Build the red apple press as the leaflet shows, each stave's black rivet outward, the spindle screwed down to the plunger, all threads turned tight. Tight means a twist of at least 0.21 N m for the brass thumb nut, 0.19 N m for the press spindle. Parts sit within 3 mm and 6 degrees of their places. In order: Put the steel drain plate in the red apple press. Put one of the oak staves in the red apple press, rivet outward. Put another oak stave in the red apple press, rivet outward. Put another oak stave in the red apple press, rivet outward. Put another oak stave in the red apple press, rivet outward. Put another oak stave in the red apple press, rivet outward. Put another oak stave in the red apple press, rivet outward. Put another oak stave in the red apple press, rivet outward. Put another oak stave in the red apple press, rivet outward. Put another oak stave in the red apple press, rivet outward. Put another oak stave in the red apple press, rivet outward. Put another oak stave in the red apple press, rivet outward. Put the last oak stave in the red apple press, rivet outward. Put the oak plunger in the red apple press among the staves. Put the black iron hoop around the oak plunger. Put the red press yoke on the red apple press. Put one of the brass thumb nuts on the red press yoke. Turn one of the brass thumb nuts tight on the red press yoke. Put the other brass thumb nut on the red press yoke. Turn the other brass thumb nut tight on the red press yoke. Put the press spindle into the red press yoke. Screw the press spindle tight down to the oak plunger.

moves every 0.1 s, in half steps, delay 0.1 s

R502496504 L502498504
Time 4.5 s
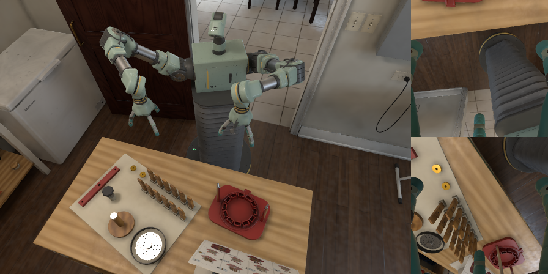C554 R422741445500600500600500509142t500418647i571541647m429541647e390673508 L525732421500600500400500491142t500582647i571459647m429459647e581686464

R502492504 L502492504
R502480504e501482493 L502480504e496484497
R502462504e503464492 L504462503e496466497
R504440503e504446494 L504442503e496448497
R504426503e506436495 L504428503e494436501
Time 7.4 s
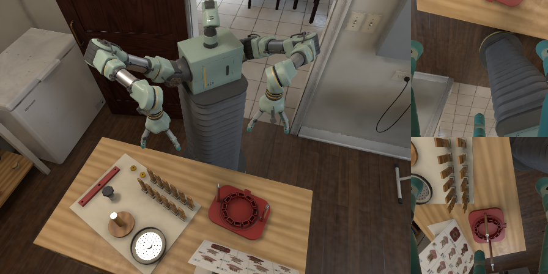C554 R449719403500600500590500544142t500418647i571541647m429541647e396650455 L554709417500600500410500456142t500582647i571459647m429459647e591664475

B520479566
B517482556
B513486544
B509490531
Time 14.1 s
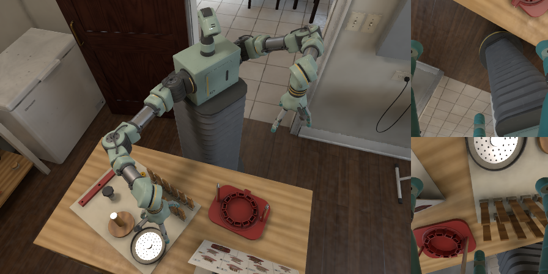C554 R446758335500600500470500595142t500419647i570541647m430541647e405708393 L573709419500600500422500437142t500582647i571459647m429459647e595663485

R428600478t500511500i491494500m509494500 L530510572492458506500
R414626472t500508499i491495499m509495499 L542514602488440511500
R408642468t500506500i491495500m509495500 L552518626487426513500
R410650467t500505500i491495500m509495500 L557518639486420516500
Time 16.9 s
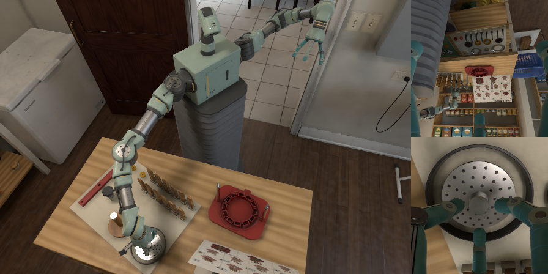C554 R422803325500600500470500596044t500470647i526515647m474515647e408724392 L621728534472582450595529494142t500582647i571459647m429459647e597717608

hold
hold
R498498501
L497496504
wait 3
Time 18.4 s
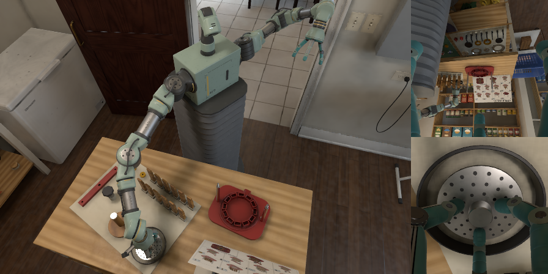C554 R422810325500600500470500595044t500470647i526515647m474515647e411728390 L621728534472582450595529494142t500582647i571459647m429459647e597717608

Rt500505500
Rt500505500i496498500m504498500
Rt500505500i496497500m504497500
Rt500505500i496497500m504497500
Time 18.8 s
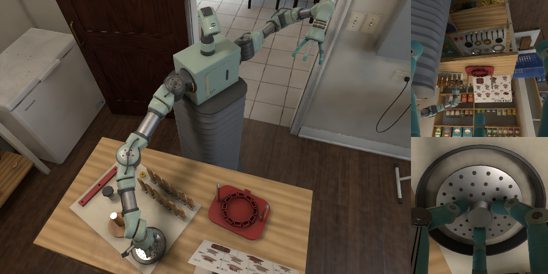C554 R422811325500600500470500596036t500475647i522513647m478513647e411728391 L621728535472582450595529494142t500582647i571459647m429459647e597717608

Rt500505500i496497500m504497500
Rt500502500i495498500m504498500
Ri499500500m501500500
Rt500507497i491495496m508496496
Rt500513494i484491491m516491491
Rt500517492i479488488m521488488
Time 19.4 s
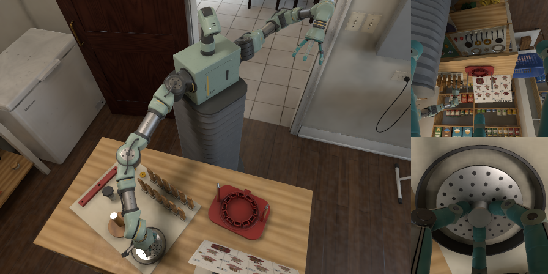C554 R422810325500600500470500596028t500478647i520511647m481511647e411728391 L621728535472582450595529494142t500582647i571459647m429459647e597717608

Rm520489489
hold
Rt500513494i483490491m516491491
Rt500511496i486491493m513492494
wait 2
R501454502t500511495
R508412503
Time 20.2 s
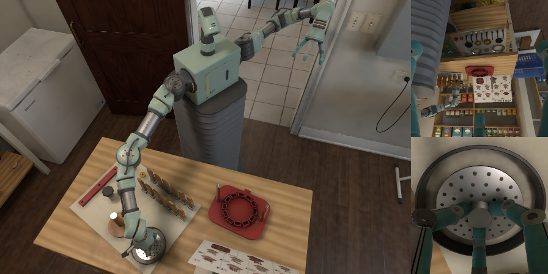C554 R422811325500600500470500596026t500479646i519511646m482510646e411728391 L621728535472582450595529494142t500582647i571459647m429459647e597717608

R527366504
R553346511
R591352517t500513495i484490492m516491492
R625372522t500514493i482489490m518490490
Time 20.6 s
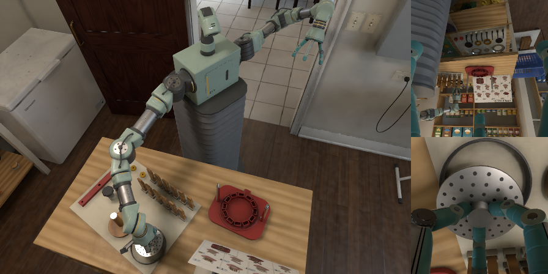C554 R426792325500600499470500595026t500479646i519511646m481510646e407720392 L620728534472582450596529494142t500582647i571459647m429459647e597717608

R654404525502500499500t500516493i480488489m520489489
R672430530
R681454539e570484465
R684470549e579486462
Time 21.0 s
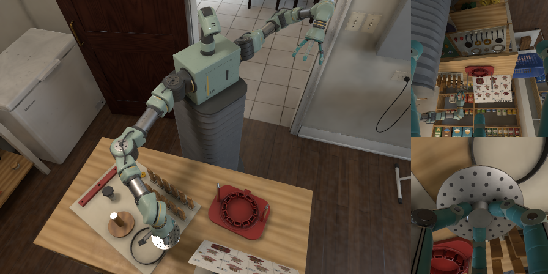C554 R450777329500600500470500596026t500480646i519511646m482510646e411715389 L621728535472582450595529494142t500582647i571459647m429459647e597717608

R680488559e585494464
R677502567e590504466
R674518574e595518470
R670532580
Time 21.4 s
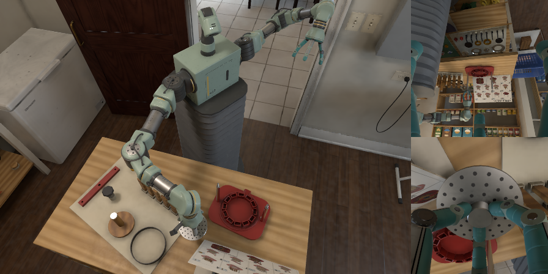C554 R478776337500600500470500596026t500480646i519511646m482510646e423714384 L621728535472582450596529494142t500582647i571459647m429459647e597717608

R663548584
R658562586
R651574590
R643580589
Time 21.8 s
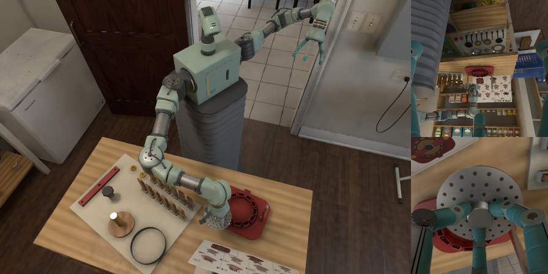C554 R504784350499600500470500596026t500480646i519511646m482510646e438718380 L621728535472582450595529494142t500582647i571459647m429459647e596716608

R627582584
R608576571
R572554549
hold
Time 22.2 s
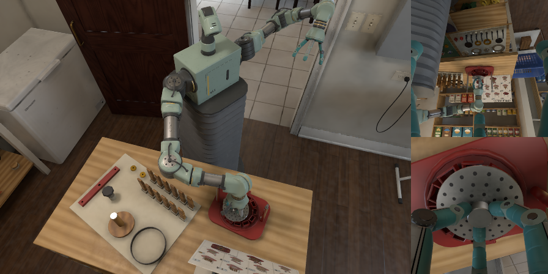C554 R524796362500600500470500596026t500480646i519511646m482510646e454727380 L621728535472582450595529494142t500582647i571459647m429459647e596716609

hold
hold
hold
hold
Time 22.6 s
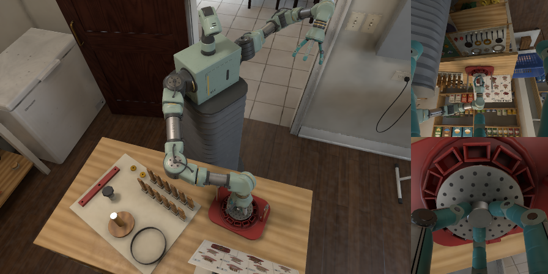C554 R527799364500600500471500596026t500480646i519511646m482510646e459730381 L621728535472582450595529494142t500582647i571459647m429459647e596717609

hold
hold
R496498500
R495498498
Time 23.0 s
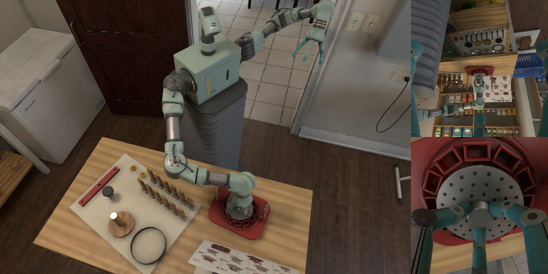C554 R527799364500600500470500596026t500480646i519511646m482510646e459730381 L621728535472582450595529494142t500582647i571459647m429459647e596717609

hold
hold
hold
hold
R497500499
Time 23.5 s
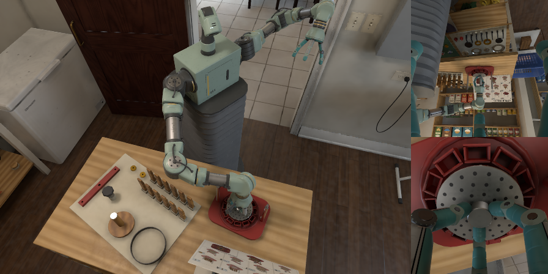C554 R527799364500600500470500596026t500480646i519511646m482510646e458730381 L621728535472582450595529494142t500582647i571459647m429459647e596717609

R499506498
R499516498
R499526498
R497530499
R496530502
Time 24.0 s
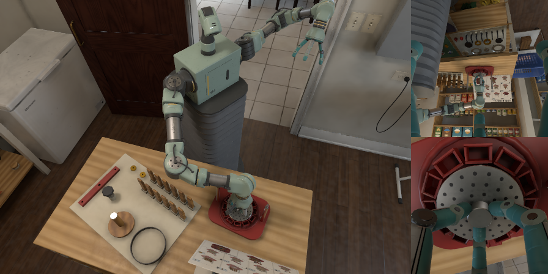C554 R527801364500600500470500595026t500480646i519511646m482510646e459731381 L621728535472582450595529494142t500582647i571459647m429459647e596717609

R496528502
R496524502
R497516499
hold
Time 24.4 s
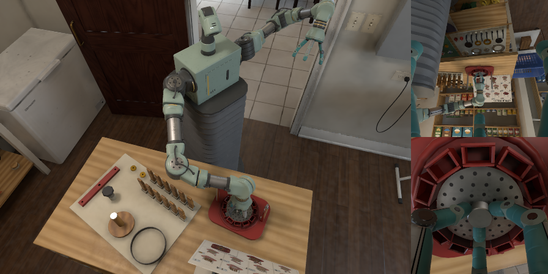C554 R527806364500600500470500595026t500480646i519511646m482510646e460734382 L621728535472582450595529494142t500582647i571459647m429459647e596717609

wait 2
R496500502t500511495i485490492m515492492
Rt500504499i495497498m505497498
Rt500499500i501500500m499500500
Rt500498500i502501500m498501500
Rt500497500i503502500m497502500
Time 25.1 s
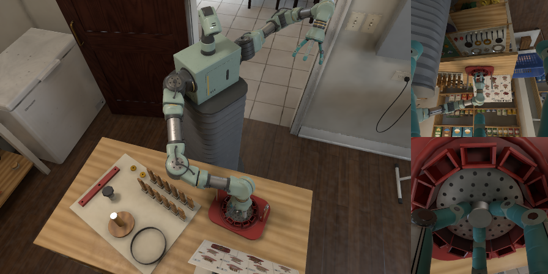C554 R527807363500600500470500596028t500479647i520511647m481511646e460735382 L621728535472582450595529494142t500582647i571459647m429459647e596716609

Rt500496500i503502500m497502500
Rt500494500i504503500m496503500
Ri503502500
hold
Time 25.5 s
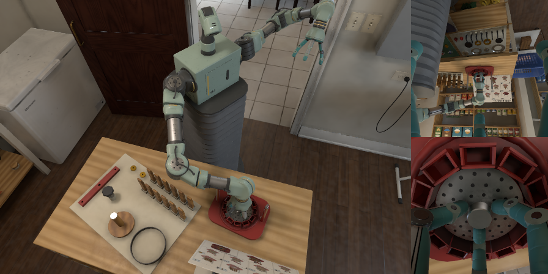C554 R527808364500600500470500596036t500474647i523513647m478513646e460735382 L621728535472582450595529494142t500582647i571459647m429459647e596716609

hold
R498492501500498500500t500505500i496498500m503498500
R497460499500494500500m504498500
R497420499500484500500t500505500i496497500m504498500
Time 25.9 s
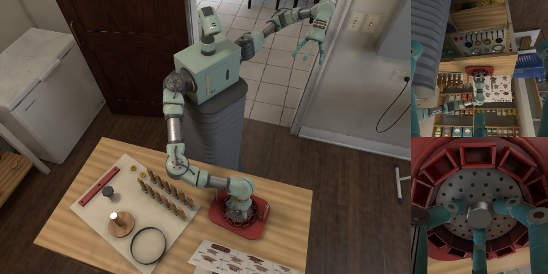C554 R527807364500600500470500595038t500473647i523514647m477514646e460735382 L621728535472582450595529494142t500582647i571459647m429459647e596716609

R489378496500456500500t500501500i499499500m501499500
R479350493500424500500t500505498i493496497m506496497
R461338486500400500500t500502500i498499500m502499500
R442336478500388500500t500506498i493496497m507496497
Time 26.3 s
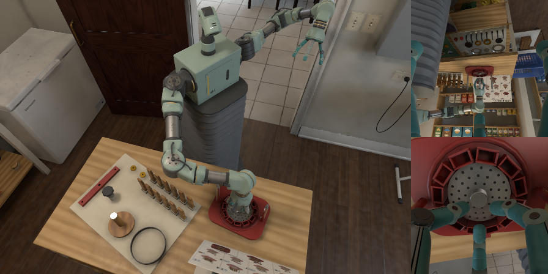C554 R526790363500600500447500585027t500478646i519511646m481511645e458725380 L621728535472582450595529494142t500582647i571459647m429459647e596717609

R417348473500384500500t500510496i488493494m512493494
R392364472500382500500t500499501i501501501m498501501
R368392482502382499500i505503503m495503503
R349420498503382501500t500493503
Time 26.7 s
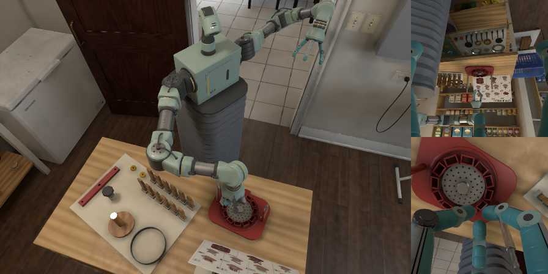C554 R513767359500600499408501539015t500483645i513507644m487508643e447708379 L621728535472582450595529494142t500582647i571459647m429459647e596717609

R336458517503380501500
R332492531501380502500
R338530543500380500500
R350562549500382500500
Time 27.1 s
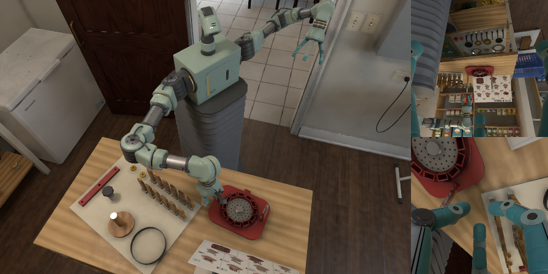C554 R489760360500600500403500477027t500478647i519511647m481511646e425701384 L621728535472582450595529494142t500582647i571459647m429459647e596717609

R379596545500388500500
R409612537501398502500
R446590525501426502500
R471552514
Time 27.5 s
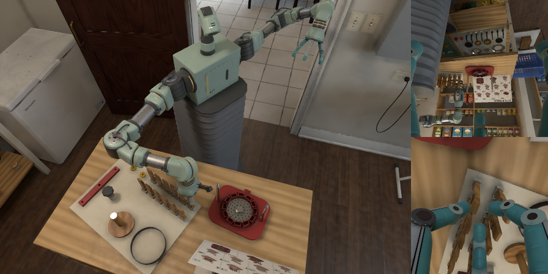C554 R470774367500600500432500427028t500478647i519511647m481511646e406707392 L620728535472582450595529494142t500582647i571459647m429459647e596716608

hold
hold
R496500502
hold
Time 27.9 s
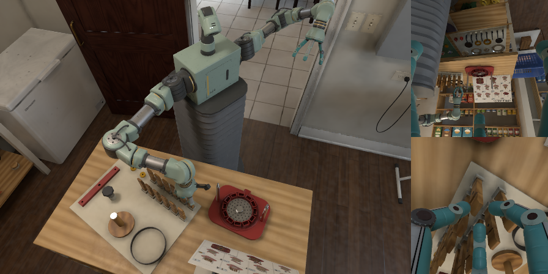C554 R468779368500600500442500419028t500478647i519511647m481511646e403709394 L621728535472582450595529494142t500582647i571459647m429459647e597716608

R496502502
R498514501
R498530501
R499542503
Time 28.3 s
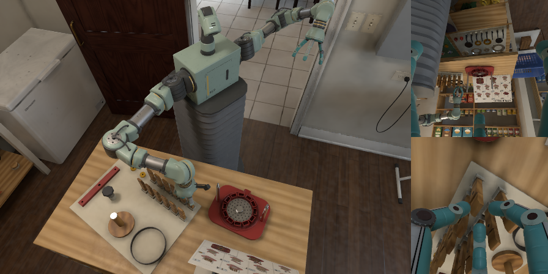C554 R468780368500600500441500419028t500478647i519511647m481511646e403709394 L621728535472582450595529494142t500582647i571459647m429459647e597716608

R499546503
R499534503
hold
hold
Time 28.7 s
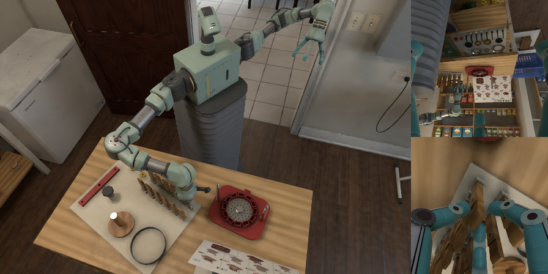C554 R468787368500600500441500419028t500478647i519511647m481511646e404711393 L621728535472582450595529494142t500582647i571459647m429459647e597716608

Rt500504500i496498500m503498500
Rt500505500i496497500m504498500
Rt500505500i495497500
Rt500505500i495497500m504497500
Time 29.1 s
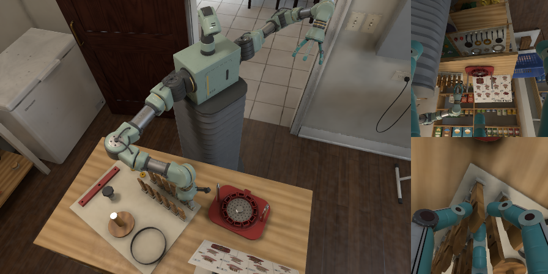C554 R468787368500600500441500419021t500482647i516509647m484510647e404712393 L621728535472582450595529494142t500582647i571459647m429459647e597716608

Rt500505500i495497500m504497500
Rt500505500i495497500m504497500
Rt500503498i496498498m503498498
Rt500508496i490494494m510494494
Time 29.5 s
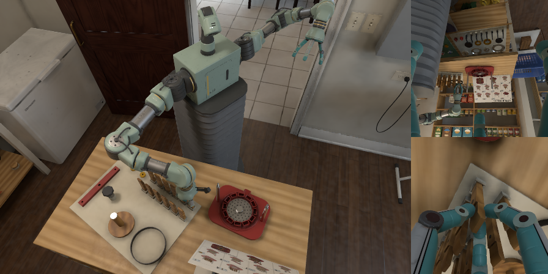C554 R468787368500600500441500419014t500485648i512507648m486508647e404711393 L621728535472582450595529494142t500582647i571459647m429459647e597716608

Rt500514492i485490489m516490489
Rt500516492i485489490m517489489
Rt500517491i490489492m510490493
Ri491489493m508490494
R496498502t500516492i491488493
Ri492488493m507489494
hold
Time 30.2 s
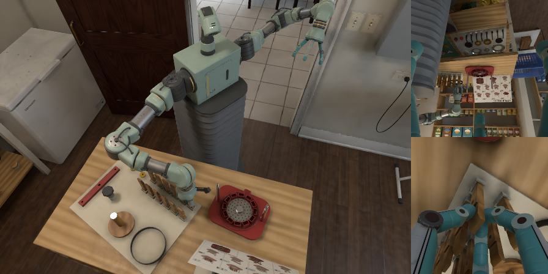C554 R468787368500600500441500419005t500486646i506506644m493506643e404712393 L621728535472582450595529494142t500582647i571459647m429459647e597716608

Ri492487492
R498498501
R498492501t500517491i493487493m506489495
R498458501500502500500
R504418500500510500500
R530384494499538498500i494486493m505489494
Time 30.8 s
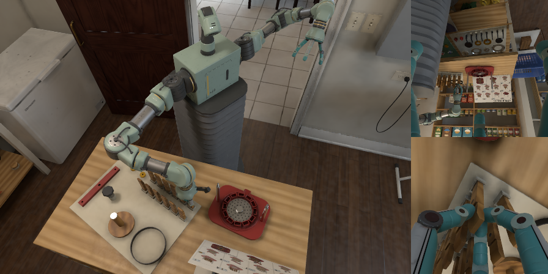C554 R468785368500600500441500419005t500485647i506506644m493506644e404711393 L621728535472582450595529494142t500582647i571459647m429459647e597716608

R563370488499568498500
R608388479499592498500t500518490i495486493m504489495
R642416471499604498500
R665450464499608498500e655472438
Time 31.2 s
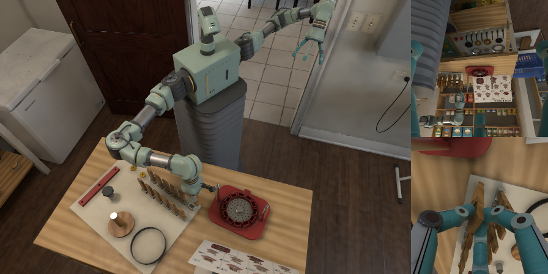C554 R478767366501600499417500444005t500485647i506505644m493506644e409706390 L620728535472582450596529494142t500582647i571459647m429459647e597716608

R674474459499610498500i496486494m503488496
R677494460498610496500
R676508463500610496500
R673526466500610496500m502488496
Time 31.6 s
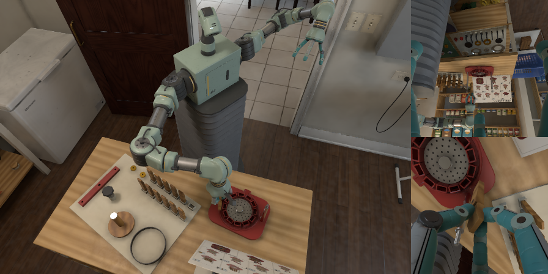C554 R505763359501600499400501499005t500485647i506505644m493505644e433703381 L621728534472582450595529494142t500582647i571459647m429459647e597717608

R669544471500608496500
R648560477498596496500
R619568483498580496500
R574552492498552496500
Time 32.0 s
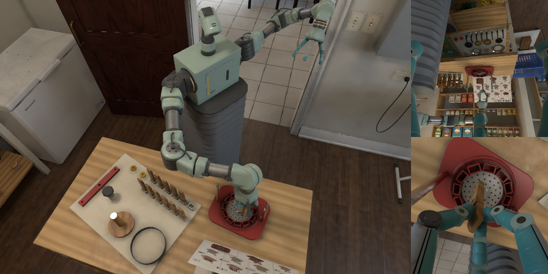C554 R531769355502600499415502552005t500485647i506505644m493505644e461708379 L621728535472582450595529494142t500582647i571459647m429459647e596717608

R536530495t500519489i497487495m501488496
hold
R497502499499504498500
hold
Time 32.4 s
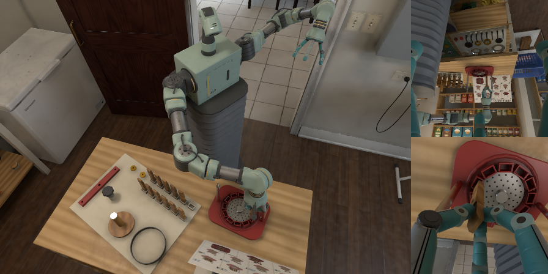C554 R538775354502600498425503566005t500485647i506505644m493505644e470712380 L621728535472582450595529494142t500582647i571459647m429459647e596717609

hold
R501508497501500497500
R502514495503500496500
R499516494
